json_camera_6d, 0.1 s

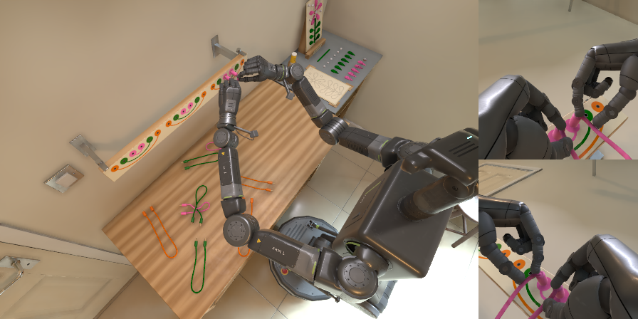R 6 -317 901, -96 18 23, -26 -17 -95, 5, tips 15 31 124, 16 58 124, 6 43 74, -10 40 66, -21 39 59. L -27 -279 880, -11 -72 69, -24 69 68, 2, tips 15 -33 124, 17 -57 123, 6 -43 74, -10 -40 66, -21 -39 59. Base. Camera 1100, -2 -48 -88
{"right": {"position": [0.006, -0.317, 0.901], "rotation": [0.133, 0.969, -0.206, -0.264, -0.166, -0.950], "gripper": 0.005, "thumb": [0.015, 0.031, 0.124], "index": [0.016, 0.058, 0.124], "middle": [0.006, 0.043, 0.074], "ring": [-0.010, 0.040, 0.066], "little": [-0.021, 0.039, 0.059]}, "left": {"position": [-0.027, -0.279, 0.880], "rotation": [0.965, 0.092, 0.245, -0.239, 0.692, 0.682], "gripper": 0.002, "thumb": [0.015, -0.033, 0.124], "index": [0.017, -0.057, 0.123], "middle": [0.006, -0.043, 0.074], "ring": [-0.010, -0.040, 0.066], "little": [-0.021, -0.039, 0.059]}, "base": [0.000, 0.000, 0.000]}

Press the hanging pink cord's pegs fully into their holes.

{"right": {"position": [-0.001, -0.323, 0.907], "rotation": [0.126, 0.970, -0.208, -0.269, -0.169, -0.948], "gripper": 0.009, "thumb": [0.015, 0.031, 0.124], "index": [0.015, 0.066, 0.126], "middle": [0.006, 0.043, 0.074], "ring": [-0.010, 0.040, 0.065], "little": [-0.021, 0.039, 0.059]}, "left": {"position": [-0.039, -0.282, 0.888], "rotation": [0.965, 0.083, 0.247, -0.232, 0.703, 0.672], "gripper": 0.000, "thumb": [0.016, -0.044, 0.121], "index": [0.017, -0.052, 0.122], "middle": [0.006, -0.043, 0.071], "ring": [-0.010, -0.040, 0.063], "little": [-0.021, -0.039, 0.057]}, "base": [0.000, 0.000, 0.000]}
